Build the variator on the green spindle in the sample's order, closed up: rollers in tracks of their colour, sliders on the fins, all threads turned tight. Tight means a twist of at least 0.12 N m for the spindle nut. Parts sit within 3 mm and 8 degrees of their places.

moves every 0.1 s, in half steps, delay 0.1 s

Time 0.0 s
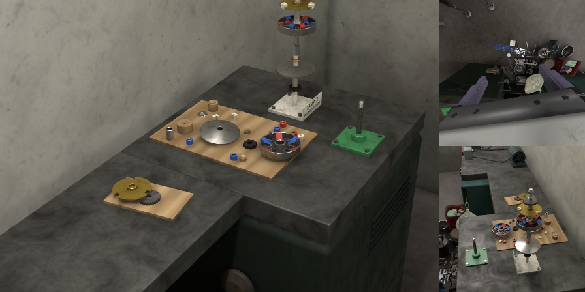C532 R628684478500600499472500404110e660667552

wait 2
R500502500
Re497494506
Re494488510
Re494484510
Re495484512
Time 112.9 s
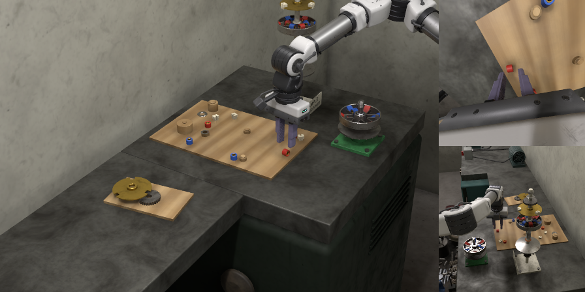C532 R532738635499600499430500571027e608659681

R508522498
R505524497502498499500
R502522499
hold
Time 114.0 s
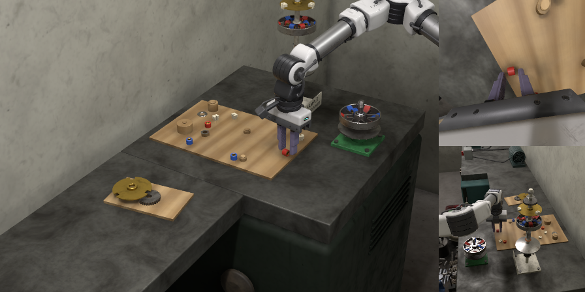C532 R533744635500600501429500570027e607661681

R500500500500500500497
hold
R500500500500500500497
hold
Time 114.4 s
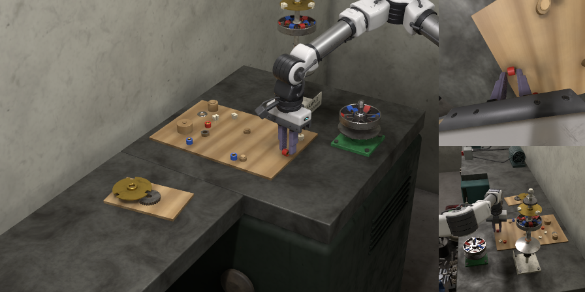C532 R533744635500600501429500570021e607661681

R500500500500500500497
hold
R500500500500500500497
hold
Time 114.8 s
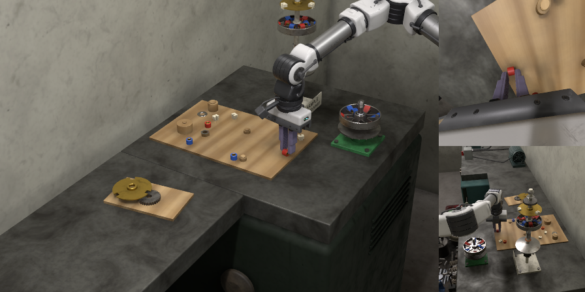C532 R533744635500600501429500570015e607661681

R500500500500500500497
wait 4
R509478504
R522456510500498500500
R546446519500496500500e550488526
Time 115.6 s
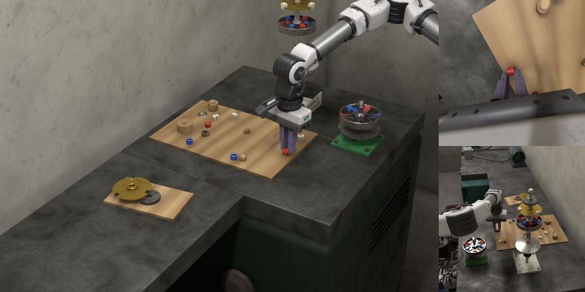C532 R533743635500600500429500570013e608660682

R566446526500494500500e570502540
R576448534500492500500e581498538
R580448537499490498500e585508538
R581448536499490498500e587508533
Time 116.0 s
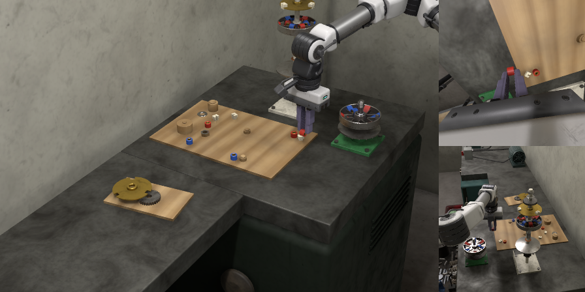C532 R544732640500600500427499568013e622658689

R581450536500492500500
R581450536502492499500
R580450534501492497500
R581454536499492498500
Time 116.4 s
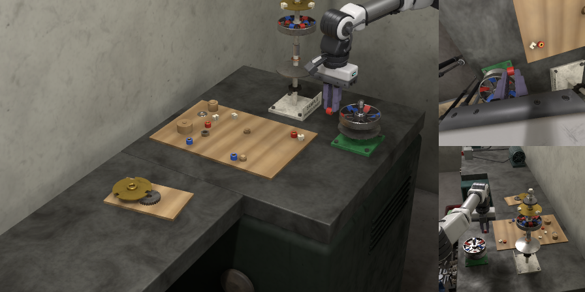C532 R564719648499600500422499562013e642657694

R583466535499490498500
R578498533499490498500
R563528528499494498500
R538544517499496498500
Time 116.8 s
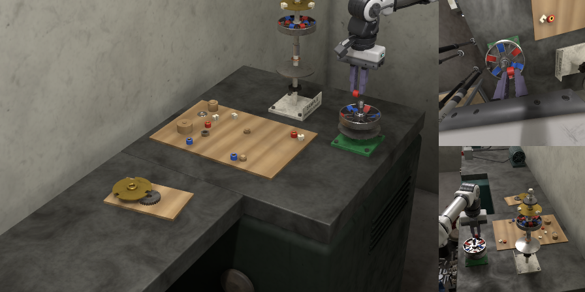C532 R581713656499600500418500557013e663657695

R516542507
R504526502
hold
hold
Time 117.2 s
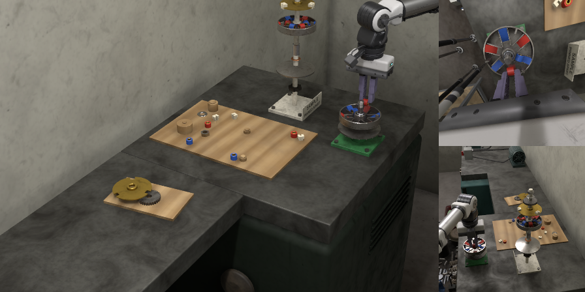C532 R587720658500600500417500555013e669662696

hold
R499502498
R499508498
R498510497
R496510498501500502500
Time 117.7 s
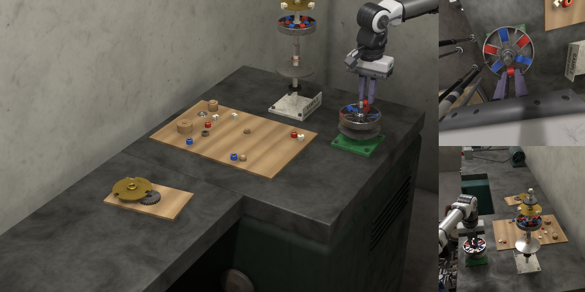C532 R587721658500600500417500555013e669662696

R496510498
R499512498
R500510500
R501508502
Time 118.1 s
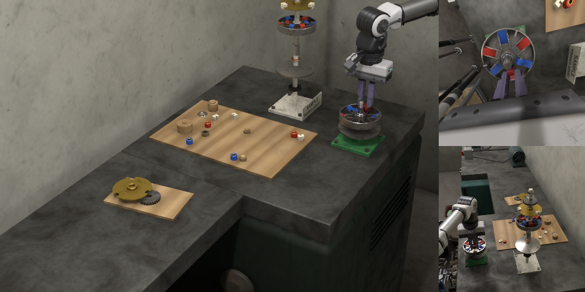C532 R586724657499600500417500555013e668663696

R500506500
R500506500
R500506500
R500506500
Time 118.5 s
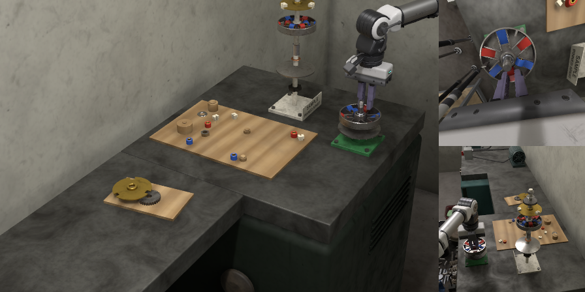C532 R586725657500600500417500555013e668664696

R500506500
R500506500
R500506500
R500508500
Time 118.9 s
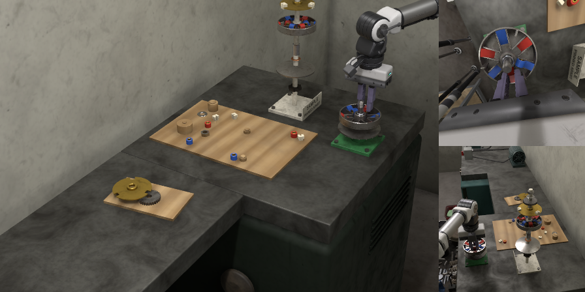C532 R586727657499600500417500555013e668664697

R500508500
R500500500
hold
R500500500
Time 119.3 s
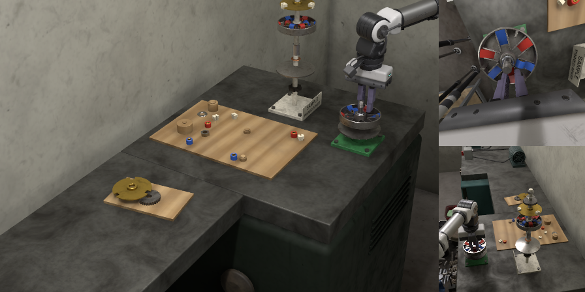C532 R586727657499600500417499555013e668664697

hold
hold
hold
R500500500502500499507
hold
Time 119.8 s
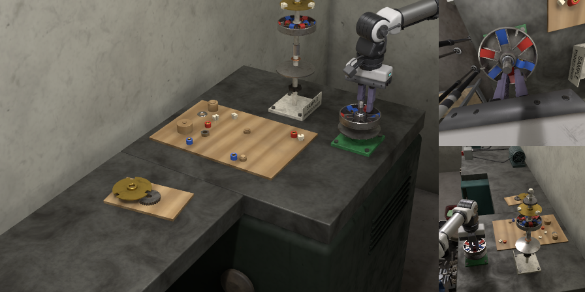C532 R586727657500600500417500555013e668664697

R500500500500500500500
hold
hold
hold
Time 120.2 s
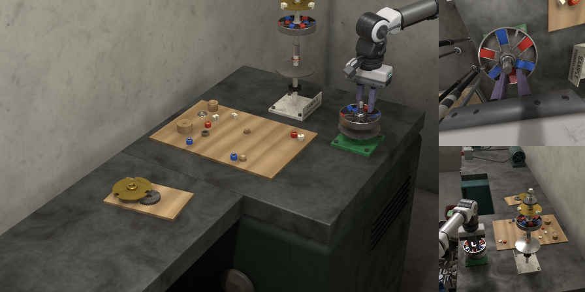C532 R586727657500600500417500555020e667664697

R500492500
R500470500
R493446500501502502500
R477430500500508504500
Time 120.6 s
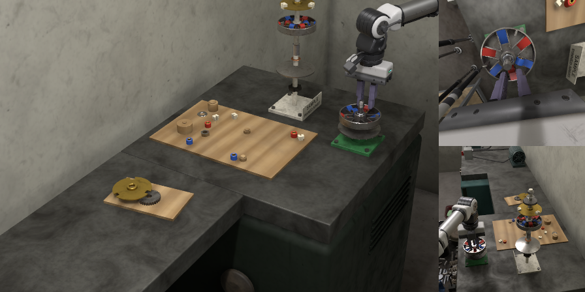C532 R586724657500600501417500555020e668663696

R453438500501516509511
R423472499502524515500
R398504497503532521500
R392522499502536522500
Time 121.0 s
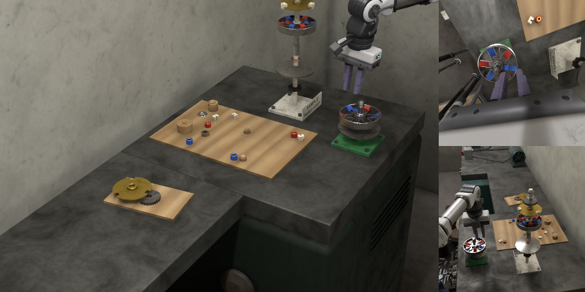C532 R576713658493600502424493564020e662657695

R393528500500536523500
R393528500501534525500
R394530502499534526500
R394530505496534525500
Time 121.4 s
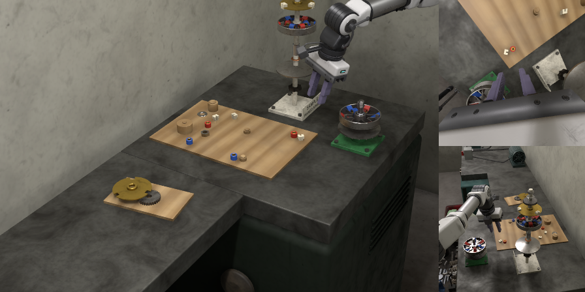C532 R550719657476597507448481584031e646657695

R394530509495534526500
R395530515493532527500
R397530522493532527500
R397530526492532526500
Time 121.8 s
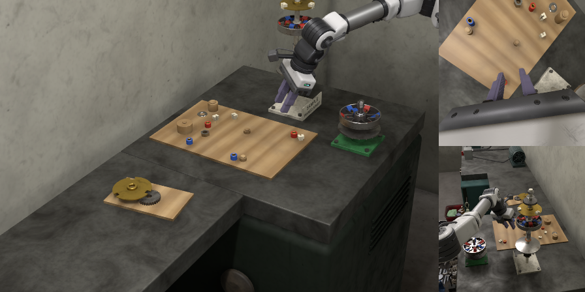C532 R527725660461591511475478594031e633662694

R398530528490532527500
R400532531488530528500
R401530533488530528500
R401530533487528529500
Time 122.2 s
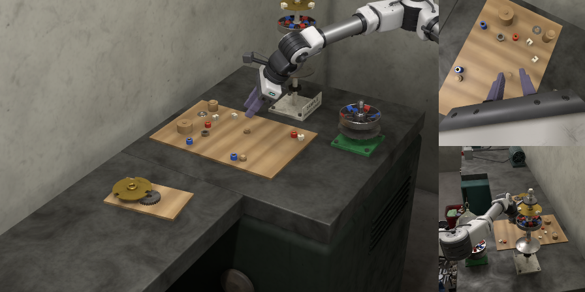C532 R505731666447584515501483599031e621671692

R403528529487526529500
R412526529487524526500
R428522524489520521500
R449516516490514515500
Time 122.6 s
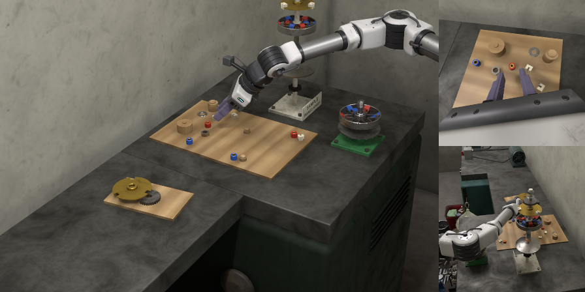C532 R485737673436574518522495597031e611682688

R470510508494508510500
R489506504
hold
hold
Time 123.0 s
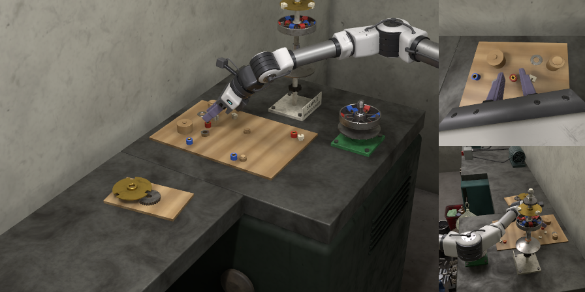C532 R480738674432571519527500596031e607687686

R500502500
R500506500
R502510499
R502512499501500502500
R502512499
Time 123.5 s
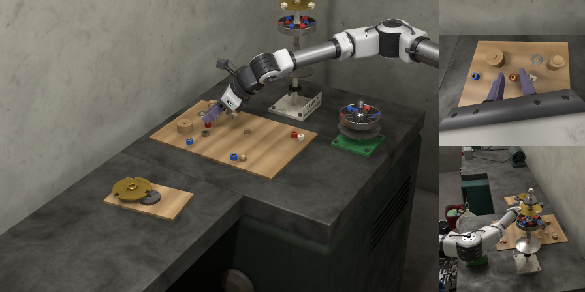C532 R480739674432571519527500596031e607688686

R502512499
R503512501
R501512502
R500510500
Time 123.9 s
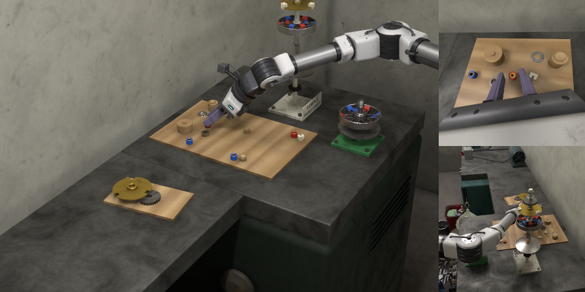C532 R480742674432570519527500596031e607690686

R500510500
R500512500
R500512500
R499512498
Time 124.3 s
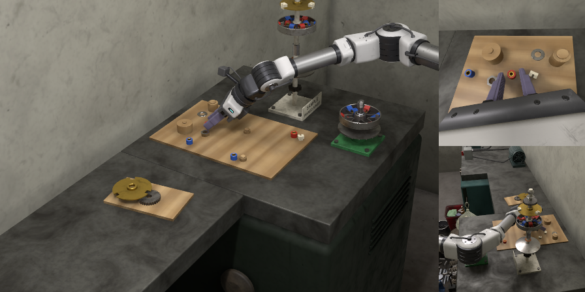C532 R480745674432570520527500596031e607691686

R500500500
hold
hold
hold
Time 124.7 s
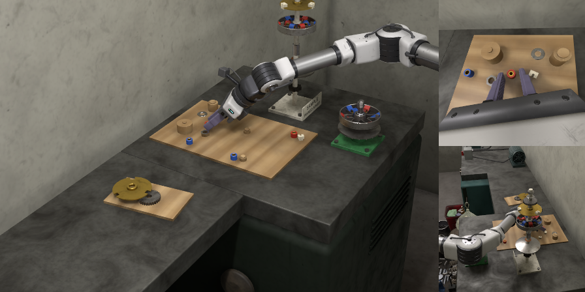C532 R481745674432570519527500596031e607691686

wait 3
R500502500500500500497
hold
hold
R500502500500500500497
hold
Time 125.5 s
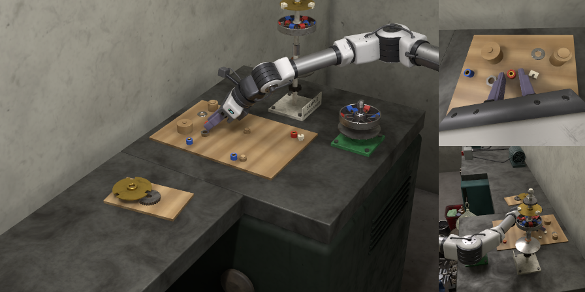C532 R480745674432570519527500596028e607691686

R500502500500500500497
hold
R498502501500500500497
hold
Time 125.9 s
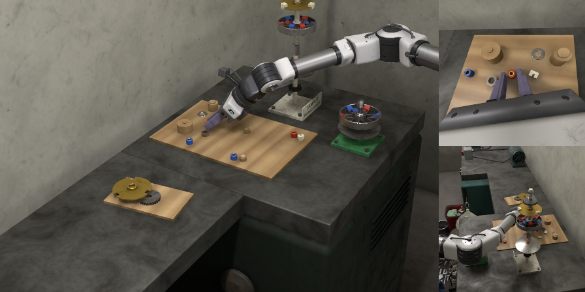C532 R480745674431570519527500596023e607691686

R500502500499500498497
hold
R500500500502500499497
hold
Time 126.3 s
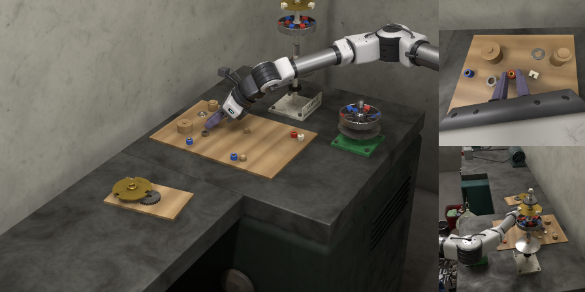C532 R480745674432571519527500596018e607691686

hold
hold
hold
R503486498512492493500
R508474498525484483500
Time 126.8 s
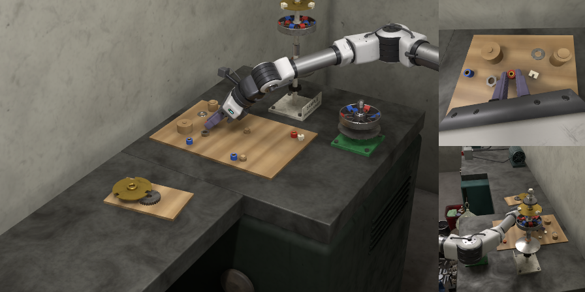C532 R481745674432571520527498596017e607691686

R510474497536476474500
R511484496543472467500
R513490495546468464500
R514494496544466460500
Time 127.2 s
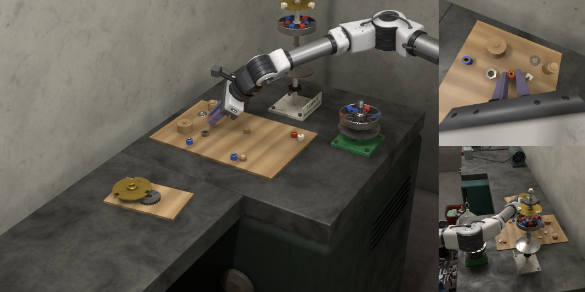C532 R483740673443577529504467594017e603681683

R514498496543466458500
R515500494540466458500
R516500495537466457500
R514500496536466455500
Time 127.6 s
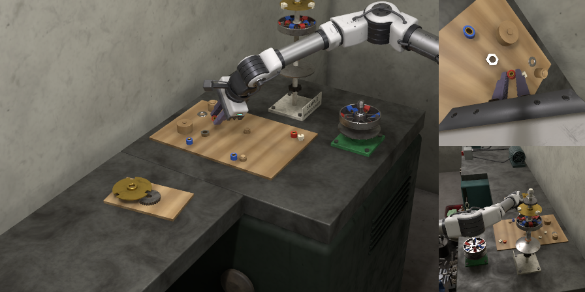C532 R486740673456581540472446579017e596672676

R514500496535466454500
R515502494533464453500
R515502494529464450500
R516500495528466449500
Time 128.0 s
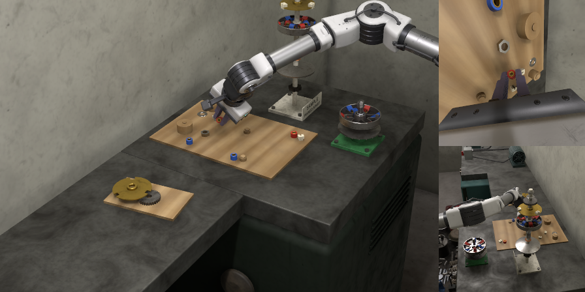C532 R489740672474581553431446548017e589669668

R514502496528466449500
R513504495525466448500
R515504494521468446500
R515504494518472448500
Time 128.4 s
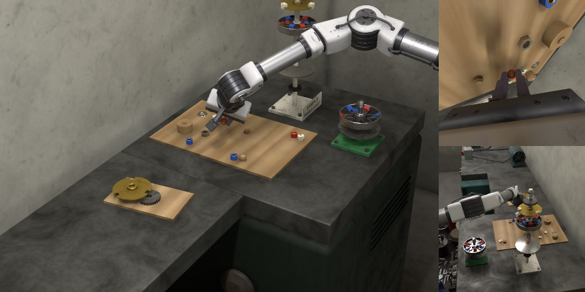C532 R492740671490576564406472518017e582668659

R511508496514478457500
R508510498510484471500
R504506500505490485500
hold
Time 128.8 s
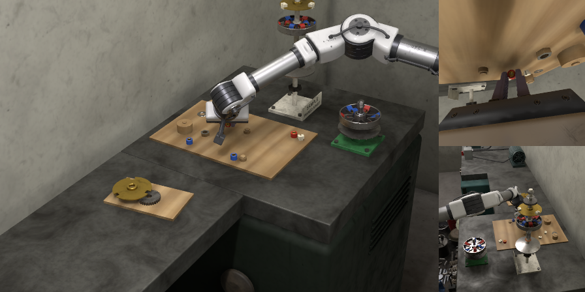C532 R494742670501571570400499502017e577671652

hold
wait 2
R500504500
R500508500
R500510500
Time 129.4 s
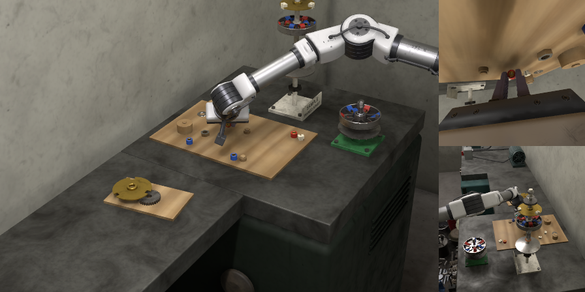C532 R495742670500571570400500501017e577671652

R500508500
R500506500
R498506501
R498508501
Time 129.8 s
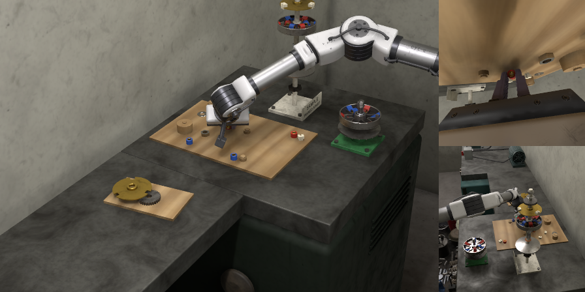C532 R495744670501571570400500501017e577672651

R500508500
R500500500
hold
hold
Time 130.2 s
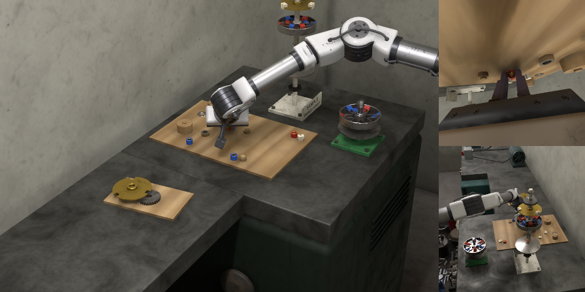C532 R494744670500571571400500501017e577673651

hold
hold
hold
R500500500500500500510
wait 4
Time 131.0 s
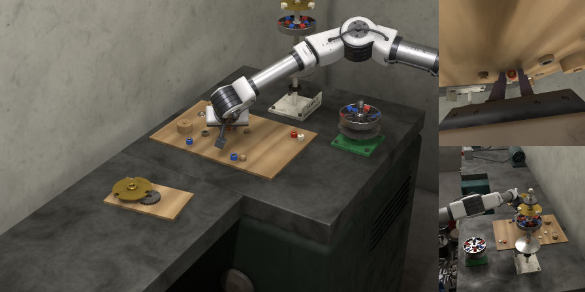C532 R494744670500571570400500501026e577673651

hold
R500498500500502500500
R502486499496508505500
R501474497489514513500
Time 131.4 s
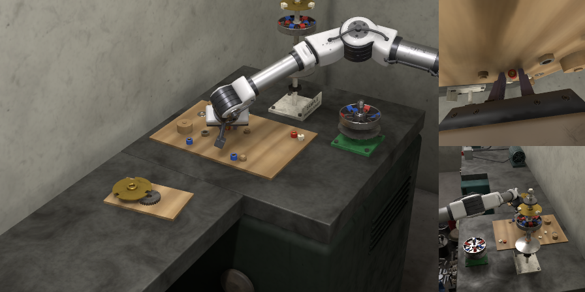C532 R494744670501571570400499502027e577673651

R502476499482526525500
R503486501476538530500
R501492502473544532500
R501494502471548533500
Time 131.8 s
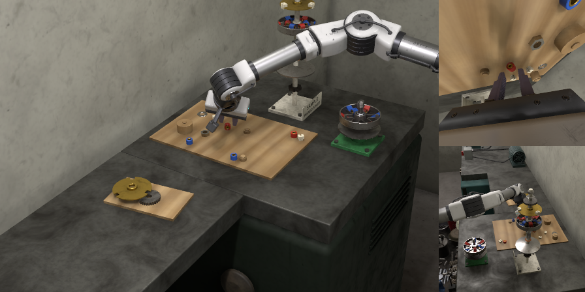C532 R495740670501579561403485521027e579670655

R502496499472550531500
R502498499471550526500
R502500499472552523500
R502500499473554521500
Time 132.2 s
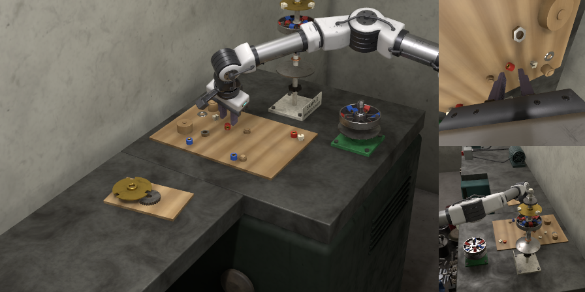C532 R495739670501592539427473563027e583671661

R502500499472554519500
R502500499472554516500
R503500501472556512500
R502498499472554507500
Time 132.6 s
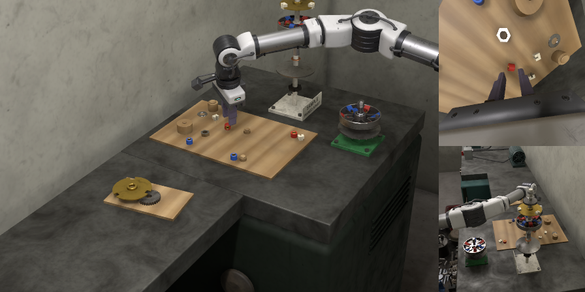C532 R495739670500598519464482591027e585673665

R502498499474552506500
R502500499477546504500
R500500500487528501500
R500500500
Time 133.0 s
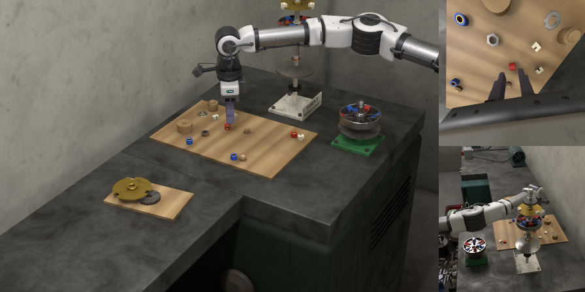C532 R496739670500600501500499600027e586676667

hold
hold
R499510503500496500500
R498522504501494502500
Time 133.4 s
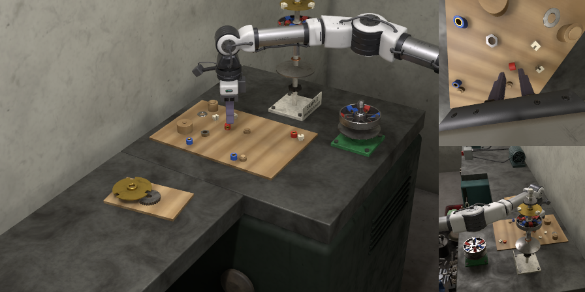C532 R496739669500600500501500600027e586676667

R498528504
R499524503500498500500
R501514502
hold
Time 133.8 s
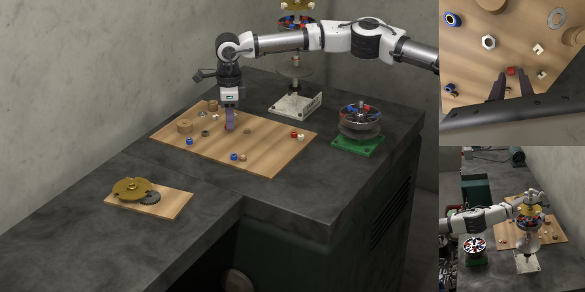C532 R496744670500600500498500600027e586679667

R500500500
R500500500500500500497
hold
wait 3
R500500500500500500497
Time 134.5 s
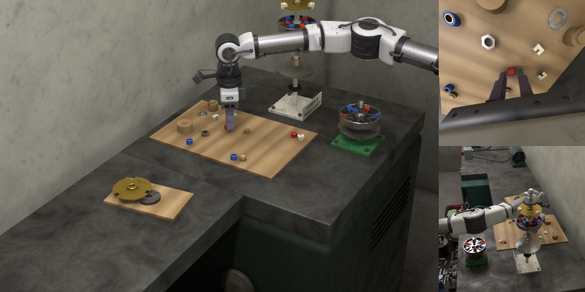C532 R496744670500600500498500600025e586679667

hold
R500500500500500500497
hold
R500500500500500500497
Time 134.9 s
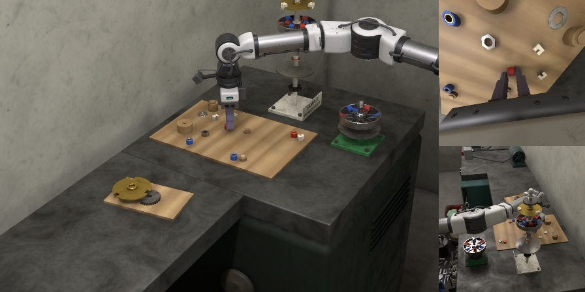C532 R496744670500600500498500600018e586679667

hold
R500500500500500500497
hold
R500500500500500500497
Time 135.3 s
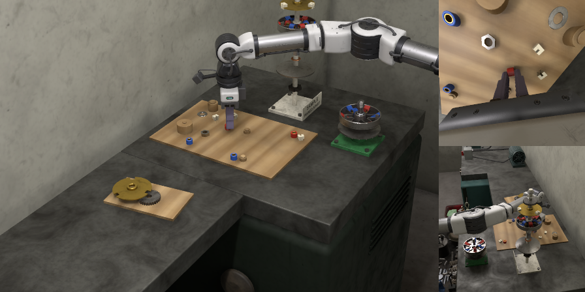C532 R496744670500600500498500600014e586679667

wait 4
R514476496500504500500
R533454490500512500500
R563450481500524500500
R589460473500532500500
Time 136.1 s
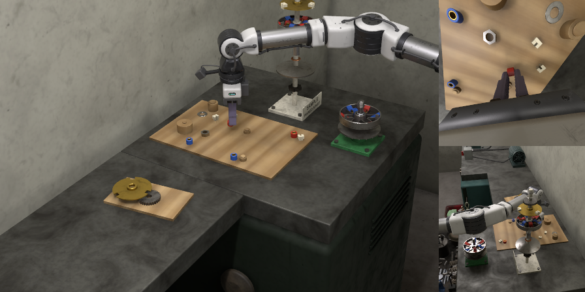C532 R499739669500600500502500600013e590675671

R601466471500536500500
R604468471500536500500
R604468468499536498500
R604468468497538499500
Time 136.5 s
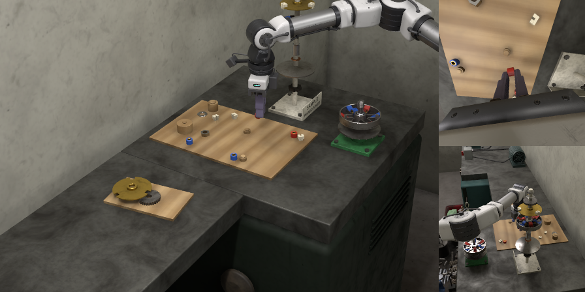C532 R519731663499600501527499596013e608665683

R604468468497538499500e583468530
R603466470499538498500e580486529
R603468470499538498500e576500527
R603468470499538498500e577502524
